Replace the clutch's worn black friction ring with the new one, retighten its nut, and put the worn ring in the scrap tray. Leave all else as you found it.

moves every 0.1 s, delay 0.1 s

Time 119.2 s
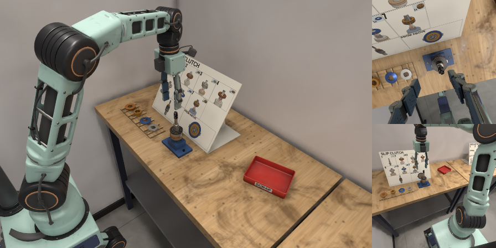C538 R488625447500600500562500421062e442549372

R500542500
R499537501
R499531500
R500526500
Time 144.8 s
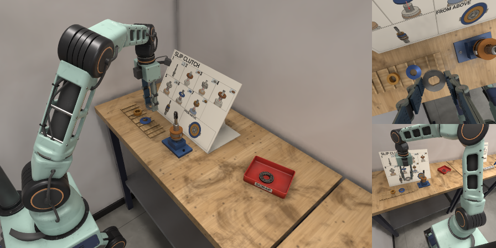C538 R465640469500600501559500419045e446553384

R530469474499505501500
R532474474499505500500
R529477474500504500500e500497485
R526484475
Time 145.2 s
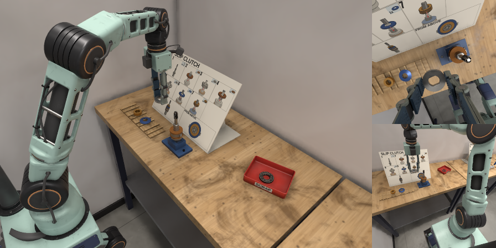C538 R477626458500600500553500415045e443550377

R524491476
R519501479
R515509482499500499500
R510514489
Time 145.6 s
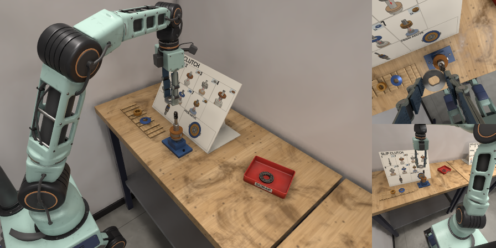C538 R487622448499600501552501415045e443549372

R505515495
R502513499
R501509500
R500505500
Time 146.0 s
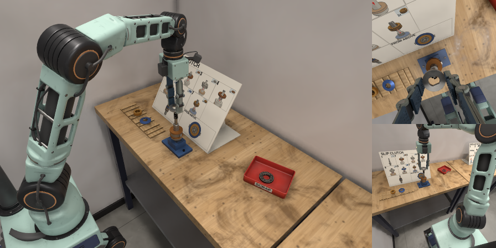C538 R490628445500600500552500415045e444550370

hold
hold
hold
R500504500
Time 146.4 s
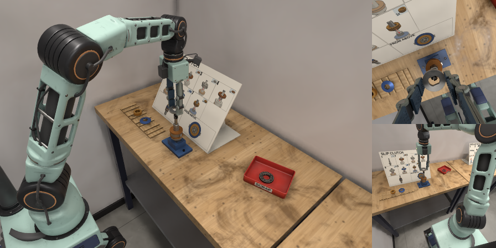C538 R490629445500600500552500415045e444550370

R500509500
R500514500
R500517500
R500518500
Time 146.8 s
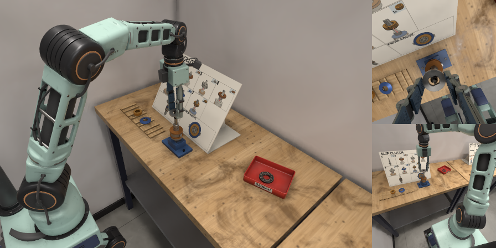C538 R490634445500600500552500415045e445550371

R501518499
R501516499
R501513500
R500509501
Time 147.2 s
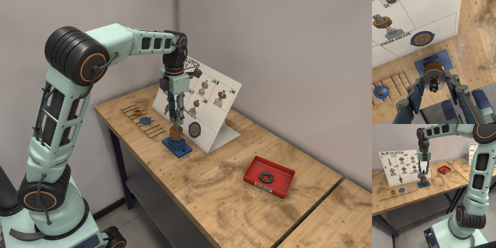C538 R490641445500600500552500415045e447551371

R499506501
R499503500
hold
hold
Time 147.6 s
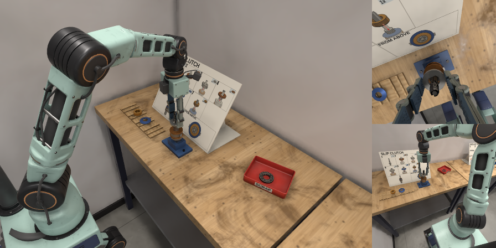C538 R490644445500600500552500415045e448551371

hold
R501501500
R501502500
R500503500
R500503500
